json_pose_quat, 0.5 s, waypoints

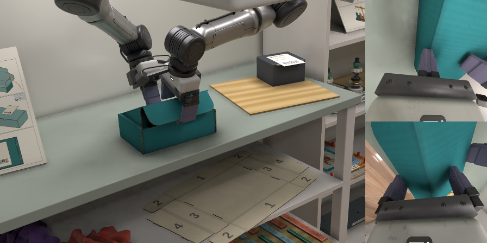R 333 -5 102, 30 -2 -95, 95 -8 30, 94. L 463 -9 75, -47 3 -88, -88 6 47, 0. Base. Camera -766 697 603, 77 -50 -39, -56 -83 -5
{"right": {"position": [0.333, -0.005, 0.102], "rotation": [0.110, 0.727, 0.670, 0.103], "gripper": 0.094}, "left": {"position": [0.463, -0.009, 0.075], "rotation": [0.166, 0.663, -0.708, -0.177], "gripper": 0.000}, "base": [0.000, 0.000, 0.000]}

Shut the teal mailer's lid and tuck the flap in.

{"right": {"position": [0.340, -0.006, 0.102], "rotation": [0.111, 0.727, 0.669, 0.105]}, "left": {"position": [0.453, -0.008, 0.064], "rotation": [0.168, 0.662, -0.708, -0.179], "gripper": 0.001}}
